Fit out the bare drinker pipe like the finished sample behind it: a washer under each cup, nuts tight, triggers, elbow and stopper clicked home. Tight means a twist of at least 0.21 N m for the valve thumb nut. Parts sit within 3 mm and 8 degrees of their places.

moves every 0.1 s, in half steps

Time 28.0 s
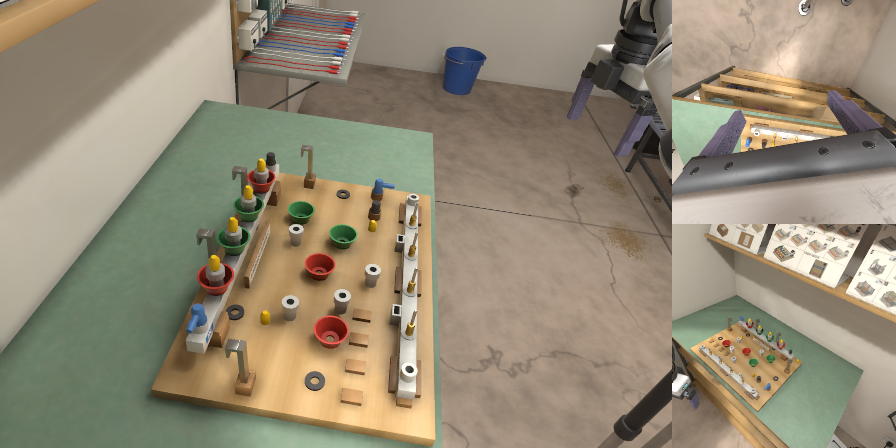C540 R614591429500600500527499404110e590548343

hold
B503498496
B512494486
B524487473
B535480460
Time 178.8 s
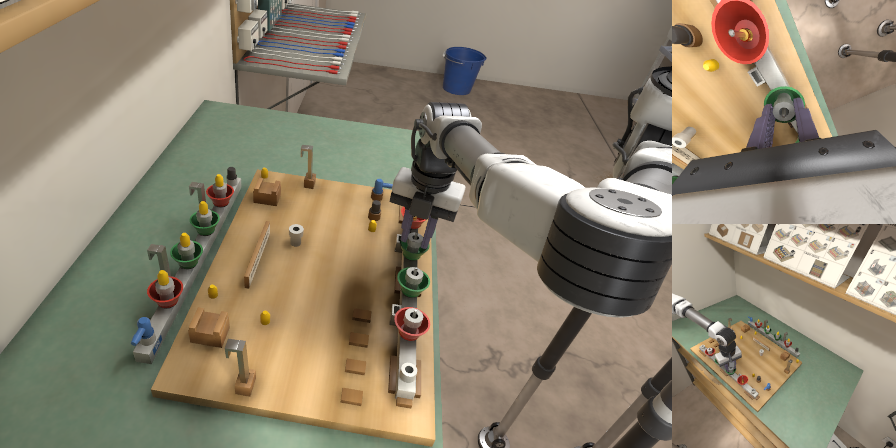C540 R546642413501600500588499453027e560564325

R500500500500614500500e500508498
R500500500500614500500
R500500500500614500500
R500500500500614500500
R500500500500616500500
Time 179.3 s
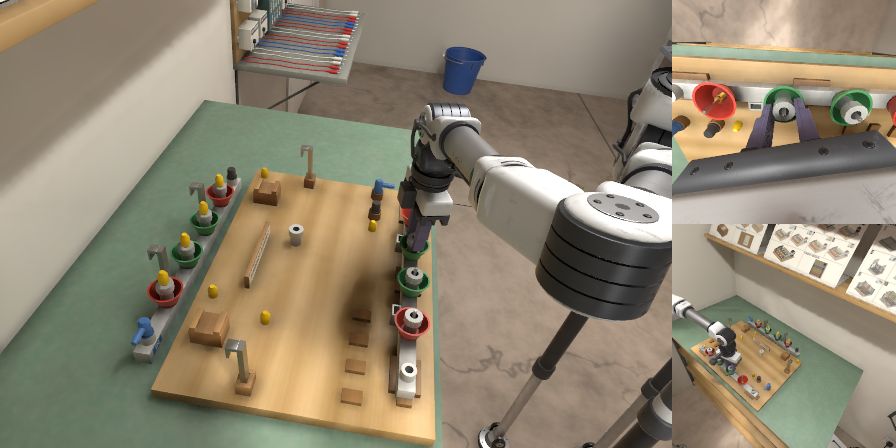C540 R546642413501600500504500400028e560565325

R500500500500616500500
R500500500500608502500
R500500500500568502500
R500500500500528500500
hold
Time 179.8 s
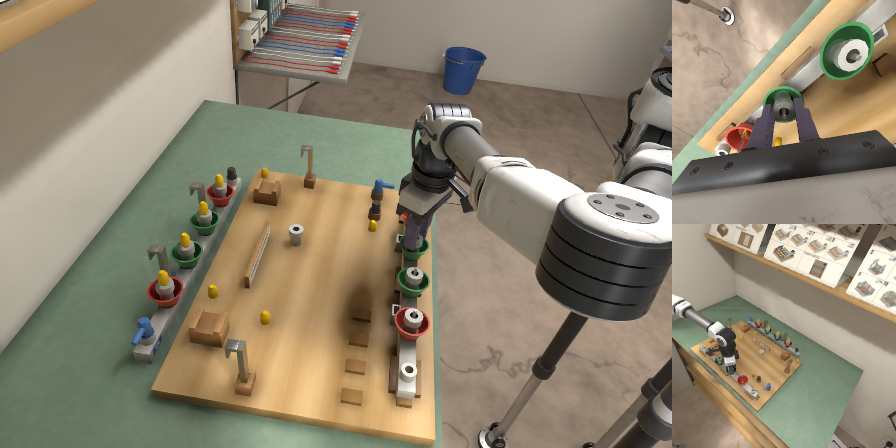C540 R546642413501600500438501422027e560565325

hold
R500500500500502500511
hold
hold
hold
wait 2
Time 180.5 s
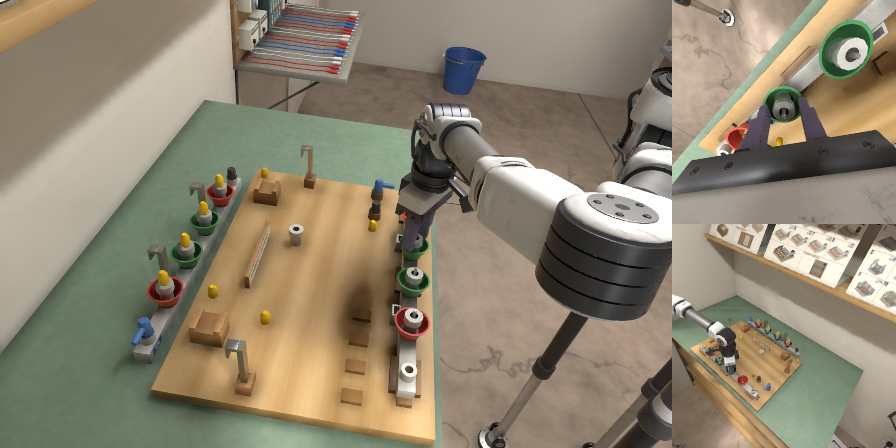C540 R546642413501600500437501422038e560565325

hold
hold
R500476500e504494499
R496454501500494500504e506484499
R484458502500474500500
R469476506500452500500
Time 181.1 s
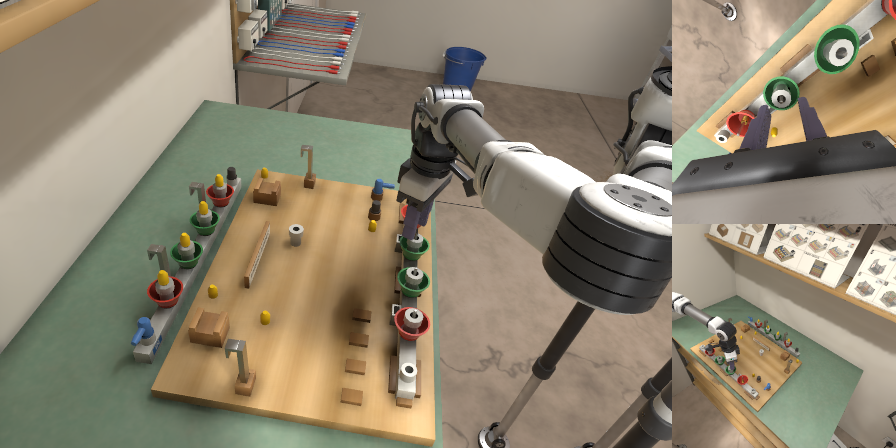C540 R544635413501600500447500415038e561563325

R457490509500434500500
R448498510500422500500
R446502511500418500500
R444504511500416500500
R444506511500416500500
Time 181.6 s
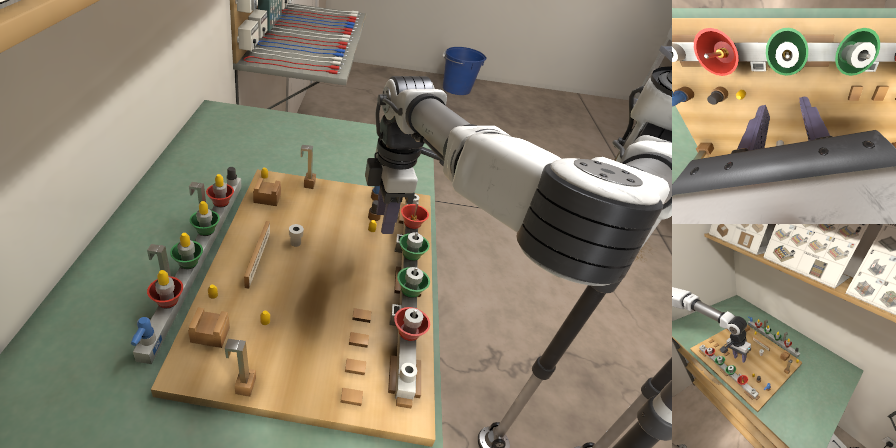C540 R530635416501600500517500401042e556560330

R446508511500416500500
R446510511500418502500
R446510509500418502500
R446508509500416500500
R446508511500416500500
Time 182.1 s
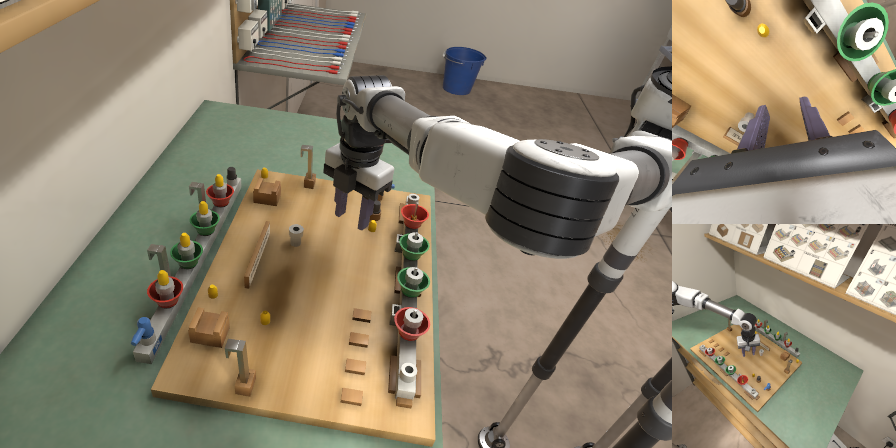C540 R516637419501600500581499441042e550560337

R446510511500416502500
R446512511500418502500
R446512511502418502500
R446512511502416500500
R446514509500416500500
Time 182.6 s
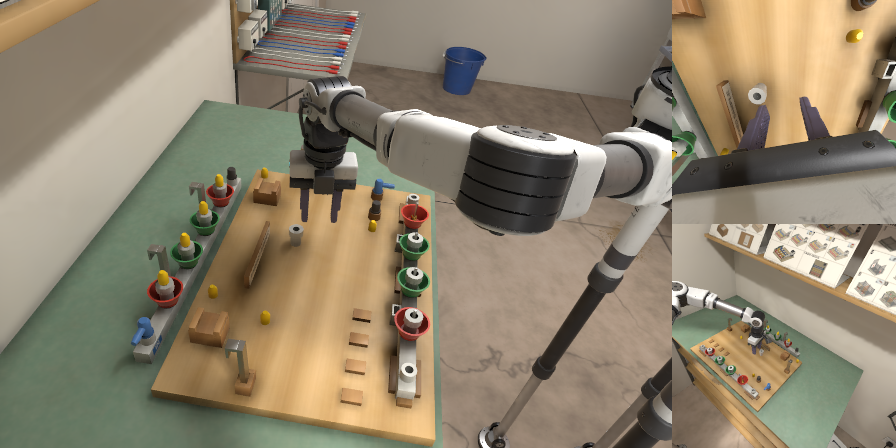C540 R501641422501600500599499515042e544561344

R448518512500420502500
R455522508500432502500
R465524506500446500500
R481516504500468500500
R494506503
